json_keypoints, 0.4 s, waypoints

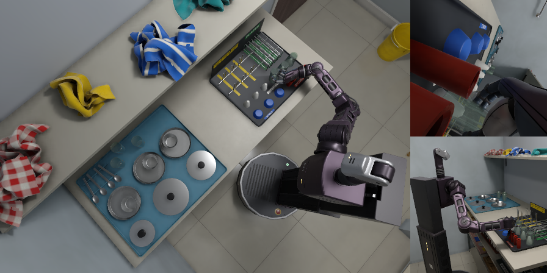R 295 -526 80, 85 -32 -42, 35 94 0, 41, tips 12 12 104, 20 66 105, 4 66 105, -9 36 47, -18 35 43. Base. Camera 509 168 1290, 5 -21 -98, -96 -27 0
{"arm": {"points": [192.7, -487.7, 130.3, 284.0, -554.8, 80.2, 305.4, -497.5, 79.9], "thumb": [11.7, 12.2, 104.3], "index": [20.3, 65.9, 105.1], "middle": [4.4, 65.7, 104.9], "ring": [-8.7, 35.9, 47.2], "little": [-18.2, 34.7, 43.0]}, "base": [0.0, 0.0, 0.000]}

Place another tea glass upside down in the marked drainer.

{"arm": {"points": [194.2, -488.1, 114.3, 288.0, -548.1, 63.9, 304.2, -504.6, 63.7], "thumb": [14.4, 24.9, 102.4], "index": [18.9, 59.2, 104.3], "middle": [5.3, 60.7, 103.7], "ring": [-8.8, 36.2, 47.0], "little": [-17.8, 34.7, 43.0]}, "base": [0.1, 0.1, 0.000]}
